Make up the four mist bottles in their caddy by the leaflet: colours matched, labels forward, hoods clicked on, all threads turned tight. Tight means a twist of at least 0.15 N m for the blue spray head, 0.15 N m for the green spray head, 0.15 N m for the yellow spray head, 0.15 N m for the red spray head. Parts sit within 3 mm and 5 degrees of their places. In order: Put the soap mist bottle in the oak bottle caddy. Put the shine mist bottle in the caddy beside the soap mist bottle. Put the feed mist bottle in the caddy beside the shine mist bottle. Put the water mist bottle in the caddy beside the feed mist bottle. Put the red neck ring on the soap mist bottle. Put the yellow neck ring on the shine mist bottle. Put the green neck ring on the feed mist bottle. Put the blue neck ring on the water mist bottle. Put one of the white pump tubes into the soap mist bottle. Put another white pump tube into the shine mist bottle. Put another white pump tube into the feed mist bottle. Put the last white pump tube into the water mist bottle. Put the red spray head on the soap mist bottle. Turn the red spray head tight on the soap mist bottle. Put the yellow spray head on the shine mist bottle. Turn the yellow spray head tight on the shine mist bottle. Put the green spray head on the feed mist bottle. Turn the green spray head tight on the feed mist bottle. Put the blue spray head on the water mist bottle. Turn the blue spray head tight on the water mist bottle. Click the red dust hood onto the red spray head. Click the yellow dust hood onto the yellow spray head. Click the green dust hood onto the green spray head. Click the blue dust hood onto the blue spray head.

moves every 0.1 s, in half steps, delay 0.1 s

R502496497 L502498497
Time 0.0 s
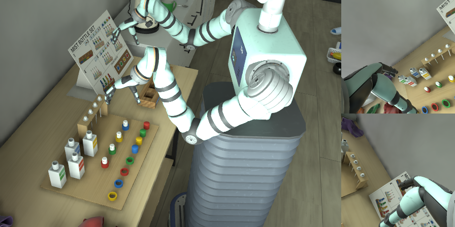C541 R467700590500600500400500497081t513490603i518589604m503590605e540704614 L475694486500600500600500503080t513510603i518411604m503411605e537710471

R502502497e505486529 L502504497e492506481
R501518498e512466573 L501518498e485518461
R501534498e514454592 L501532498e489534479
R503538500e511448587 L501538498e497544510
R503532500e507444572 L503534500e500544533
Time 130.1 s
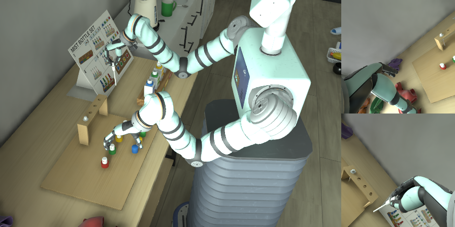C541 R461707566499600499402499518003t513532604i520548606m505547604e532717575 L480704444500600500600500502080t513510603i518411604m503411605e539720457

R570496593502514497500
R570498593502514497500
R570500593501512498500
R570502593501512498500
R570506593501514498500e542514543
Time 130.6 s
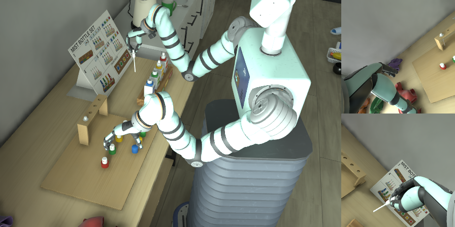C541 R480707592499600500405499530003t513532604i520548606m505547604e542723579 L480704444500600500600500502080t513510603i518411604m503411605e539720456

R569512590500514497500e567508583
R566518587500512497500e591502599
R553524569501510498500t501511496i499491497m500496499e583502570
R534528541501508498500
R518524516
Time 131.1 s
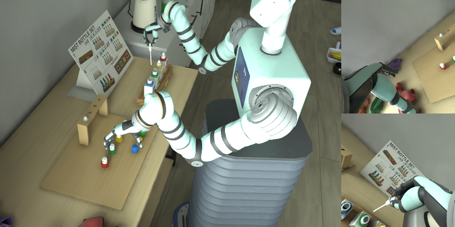C541 R494713613500600500408500540003t512532604i520548606m505547605e561725596 L480704444500600500600500502080t513510603i518411604m503411605e539720456

hold
hold
R501496498
hold
R506498499500500503500
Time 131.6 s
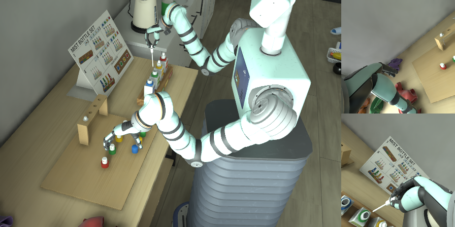C541 R495715613500600500408501540003t512532604i521548606m505547605e562726596 L480704444500600500600500502080t513510603i518411604m503411605e539720456

R509498495502500504500
R513498490501500506500
R515500487501500508500
R518500486501500508500
R518502486502500507500
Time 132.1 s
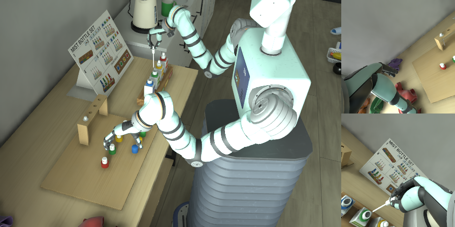C541 R498715611494600501409495540003t512532604i521548606m505547605e567729594 L480704444500600500600500502080t513510603i518411604m503411605e539720456

R516502490502500507500
R513504493501500506500
R509508495500500503500
R505512497
R502518497
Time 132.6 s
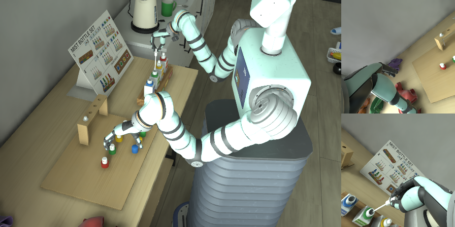C541 R500718610490600502409490540003t512532604i521548606m505547605e573732591 L480704444500600500600500502080t513510603i518411604m503411605e539720456

R502530497
R502542497
R502552497
R504556498i497491496
R503552500
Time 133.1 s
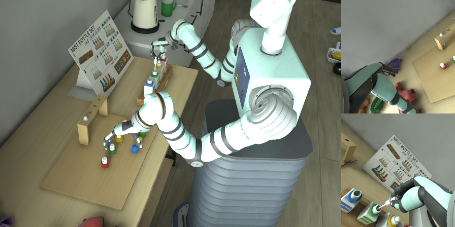C541 R500731609491600502409491540003t512532604i520547606m505547605e582734586 L480704444500600500600500502080t513510603i518411604m503411605e539720456

R501542498500500503500
R501530498
R502524497
R502520497
R503516500
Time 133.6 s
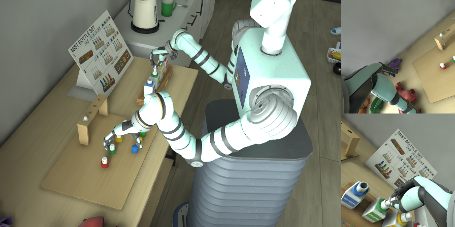C541 R500741609490599502409490540003t512531604i519548605m505547605e588735583 L480704444500600500600500502080t513510603i518411604m503411605e539720456

R503514500
R501512498
R501508498
hold
R502500497
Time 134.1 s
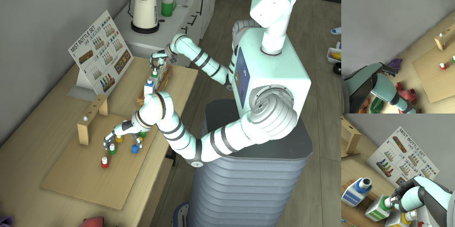C541 R500744609490599502409490540003t512531604i519548605m505547605e589736583 L480704444500600500600500502080t513510603i518411604m503411605e539720456

hold
hold
R503498500t502509497i499493497
R503496500t501503499i500498499m500499499
R501494498t500499500i500501500m500501500
R501490498t500499500m500502500
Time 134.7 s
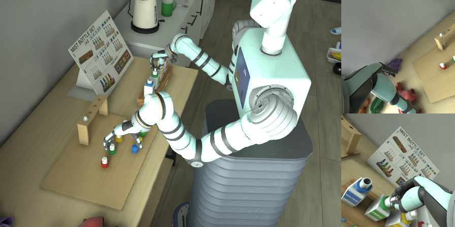C541 R500744609490599502409490540005t512530604i520549605m505548605e589736583 L480704444500600500600500502080t513510603i518411604m503411605e539720456

R500476497t500498500i499502500m500502500
R494460488500498500500t500498500i499502500m500503500
R472456461500494497500t500494500i500506500m500507500
R450458433500490497500t501494500i500506500m500507500
R434466416500486497500i501505500e415500469
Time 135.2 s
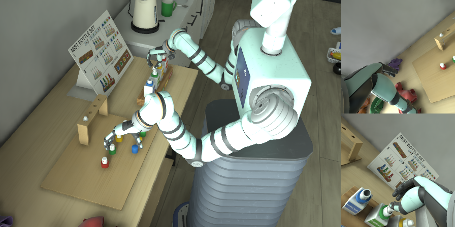C541 R494735601491600501407491536016t512525604i519554605m505554605e579736582 L480704444500600500600500502080t513510603i518411604m503411605e539720456

R427474405500486497500e414498461
R426480399500486497500e424488484
R426484399500486497500e428482495
R427488402500486497500
R425492401498486499500e427478476
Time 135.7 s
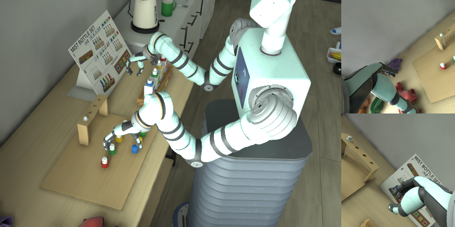C541 R473731575495600501403495524021t512523604i520556605m505556605e557732575 L480704444500600500600500502080t513510603i518411604m503411605e539720456

R424494400498486499500e429470490
R425496401500486497500e430466486
R425498401498486499500e430464473
R426502399498484499500e430454483
R427506402498484499500e430448483
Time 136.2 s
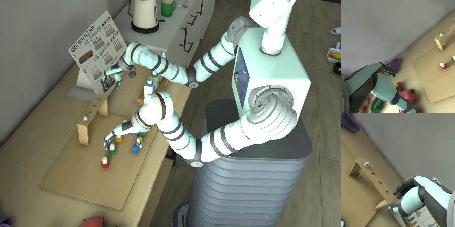C541 R452731547498600501401498510021t512523604i520556605m505557605e537722570 L480704444500600500600500502080t513510603i518411604m503411605e539720456

R425508404498486499500e432444470
R430516407498488499500e434440471
R438520416497488500500e443440473
R457524444497490500500e462456480
R478526470e478470493
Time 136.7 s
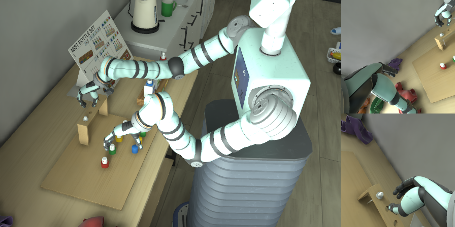C541 R434737524501600501400501499021t512523604i520556605m505557605e521707562 L480704444500600500600500502080t513510603i518411604m503411605e539720457

R493516489e490486503
R501502498499498502500
hold
R502498501
hold
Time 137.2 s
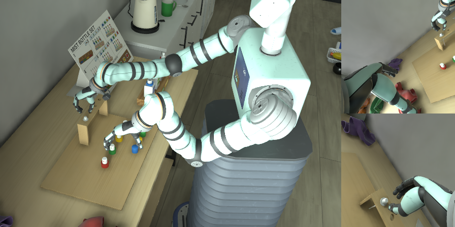C541 R433739523500600500400500498021t512523604i520556605m505557605e519705562 L480704444500600500600500502080t513510603i518411604m503411605e539720457

R503500500
R502512494
R503524487
R503526490
R502524494
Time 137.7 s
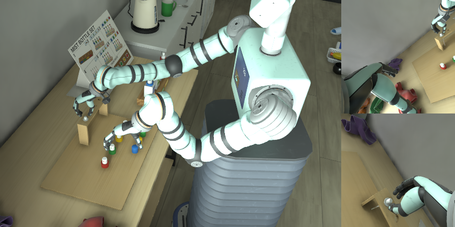C541 R433744521500600500400500498021t512523604i520556605m505557605e520706560 L480704444500600500600500502080t513510603i518411604m503411605e539720457

R501514498
hold
hold
hold
Rt500505500i500495500m501495500
hold
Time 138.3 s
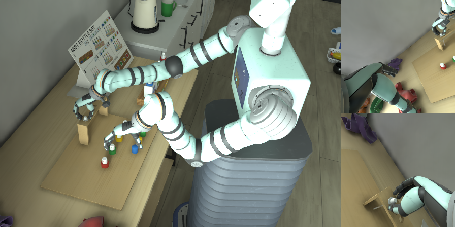C541 R433746521500600500400500498020t513523604i520556605m505556605e520706560 L480704444500600500600500502080t513510603i518411604m503411605e539720457

Ri500494500
Rt500504500i500494500m500495500
Rt500503500i500494500m500495500
Rt500504500i500494500m500495500
Rt500499500i500494500m500495500
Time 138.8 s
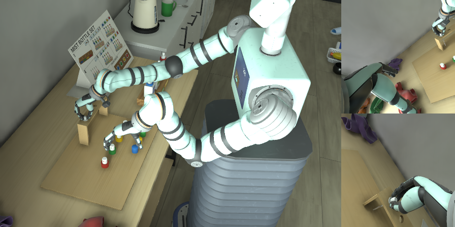C541 R433746521500600500400500498007t513528605i520548606m506548605e520706560 L480704444500600500600500502080t513510603i518411604m503411605e539720457

Rt500501500i500498499m500499500
Rt501507498i499496498m499498498
Rt501513496i499496498m499497498
Rt502516494i498495497m499495497
Rt502514495i498494497
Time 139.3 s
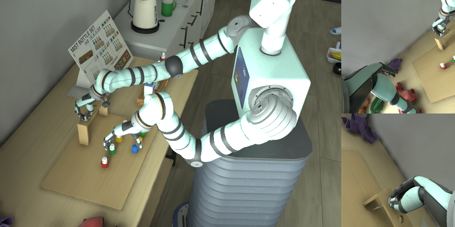C541 R433746521500600500400500498004t513530604i520546606m505547605e520706560 L480704444500600500600500502080t513510603i518411604m503411605e539720457

R503482500i498493497m500493497
R503456500t501512496
R503426502
R502398501
R504388501
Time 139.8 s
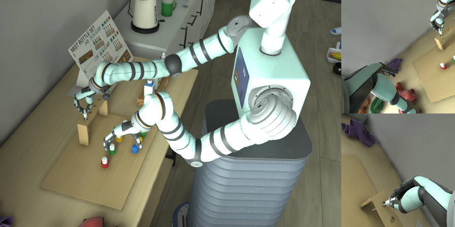C541 R433731521500600500400500498003t513530604i520546605m506547605e518703560 L480704444500600500600500502080t513510603i518411604m503411605e539720457

R508392503500502500500
R521410522500504500500
R545436553500508500500e509512530
R562456576498510499500e524530544
R569468590500512497500e532540543
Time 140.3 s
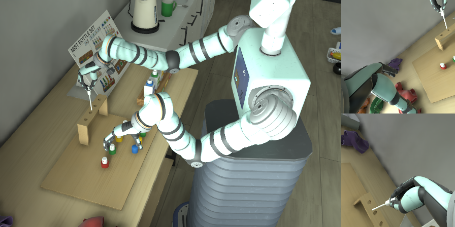C541 R441710531499600499400499503003t513530604i520545605m506547605e519704566 L480704444500600500600500502080t513510603i518411604m503411605e539720456

R573478595501512498500
R574484593501512498500
R574488593502512497500
R574490593502512497500
R576494595502512497500
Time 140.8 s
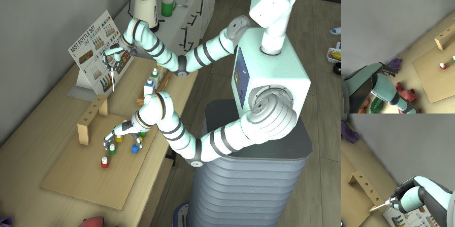C541 R461706557499600499401499514003t513530604i520545605m506547605e531716575 L480704444500600500600500502080t513510603i518411604m503411605e539720457

R576498595501512498500
R576502595500512497500e546528526
R575506596501512496500e554516560
R573510592502512497500e572502602
R571518588501512498500e591494614
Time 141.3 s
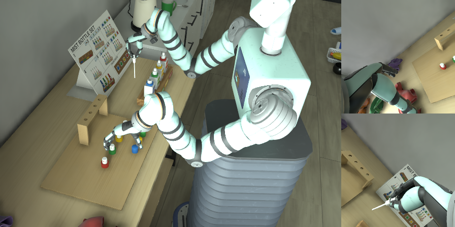C541 R481708583499600500403499525003t513530604i520545605m506547605e547722590 L480704444500600500600500502080t513510603i518411604m503411605e539720456

R559526571500510497500e588494589
R537532544500508497500e566502542
R518526519e538510507
Re514508498
R501500498
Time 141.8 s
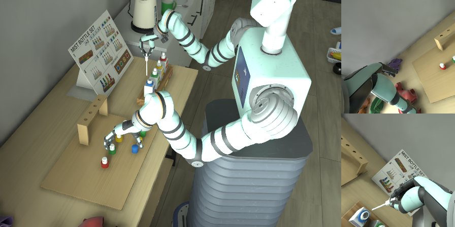C541 R490715594500600500405500530003t513530604i520545605m506547605e562723601 L480704444500600500600500502080t513510603i518411604m503411605e539720456

hold
hold
R509498495503500502500
R516500490503500505500
R519502485503500505500
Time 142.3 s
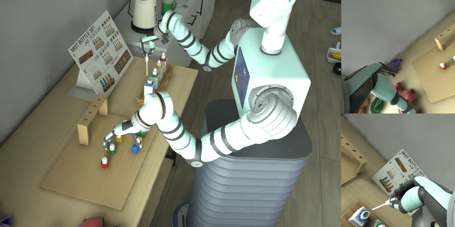C541 R491715594498600501405498530003t513530604i520545605m506547605e564724601 L480704444500600500600500502080t513510603i518411604m503411605e539720456

R522502484506500505500t500512496
R518504486505500504500
R513504490503500502500
R509508495
R505514497502500501500
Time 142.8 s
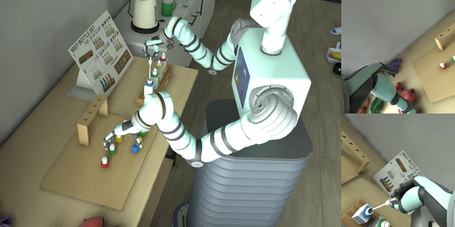C541 R495717591495600505405494530003t512530604i520545605m506547605e569726599 L480704444500600500600500502080t513510603i518411604m503411605e539720456

R504524495
R504534498
R503546500
R501556498
R502556497
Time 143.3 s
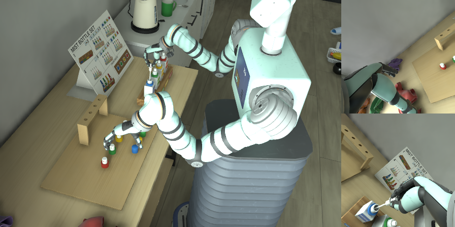C541 R495729591495600505405494530003t512530604i520545605m506547605e577729598 L480704444500600500600500502080t513510603i518411604m503411605e539720456

R504550498
R503538500i499494498
R501526498
R502520497
R502518497
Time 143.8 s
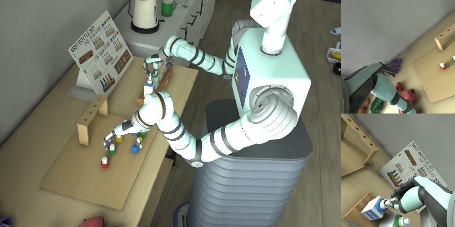C541 R495740591495600505405494530003t512530604i521545605m506547605e584729597 L480704444500600500600500502080t513510603i518411604m503411605e539720456

R501516498
R503512500t500509498i498497499m499495498
R503508500
R501506498t500509497
Ri499496498
